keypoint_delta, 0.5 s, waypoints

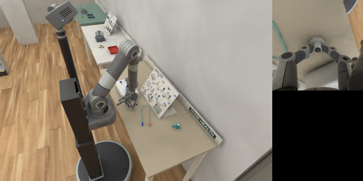R -22 1128 1039, -5 100 1, -98 -6 21, 16, tips 0 -21 175, 30 118 162, 0 18 177, -30 117 163. Base. Camera 1169, 2 67 74, 100 -3 0

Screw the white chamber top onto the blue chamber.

R499420510488499503516501497t500524489i500485510m500463480r500485510 B500500501
